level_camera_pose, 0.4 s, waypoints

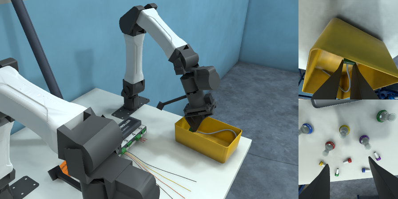R -112 488 313, 2 100 -4, 50 3 87, 75. L 162 554 772, 37 92 -15, 38 -1 92, 19. Camera 606, 0 50 87, 100 0 0
R472622328502600496550503587075 L541638443537592485538499592019

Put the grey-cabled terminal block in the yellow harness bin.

L541645443535593487537499593009
